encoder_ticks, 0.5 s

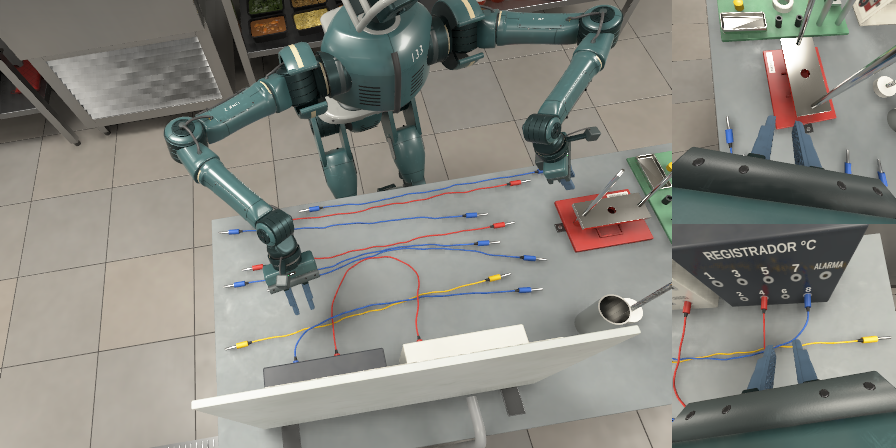R joints 119 70 -120 101 -100 56 -146, 552 -393 122, 57 -1 -82, 0 -100 1, 24. L joints 112 52 -111 113 -110 97 -65, 485 321 121, 31 48 -82, 84 -54 0, 24. Torso joints 287. Base. Camera 890 -360 1125, -45 9 -89, 34 94 -7
3407,2846,678,3199,906,2689,393,24,3322,2638,784,3328,794,3148,1307,24,287,0,0,2048

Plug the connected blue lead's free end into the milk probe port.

3407,2845,679,3201,905,2690,395,24,3322,2640,784,3328,794,3146,1305,24,287,-12,-43,1960
